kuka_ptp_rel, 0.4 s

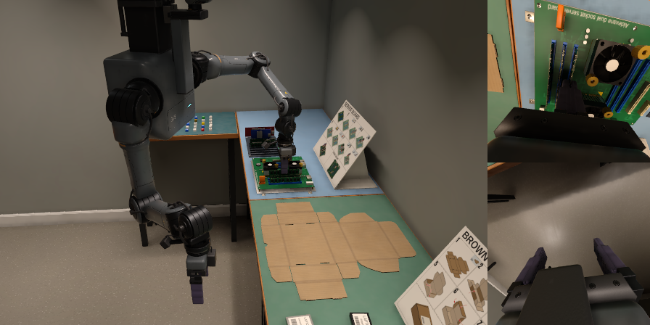R joints -3 -5 39 121 -5 -115 -48, 313 -447 99, 0 0 -100, 24 -97 0, 94. L joints 79 62 -109 109 -65 -14 154, 391 342 66, 0 0 -100, -34 94 0, 2. Torso joints 497. Base. Camera 673 -1230 897, -25 86 -45, 96 28 -1

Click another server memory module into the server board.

L: PTP_REL {A1 -0.51, A2 -0.23, A3 -0.13, A4 -0.58, A5 0.60, A6 -0.18, A7 -0.42}
L: GRIP(0.0)
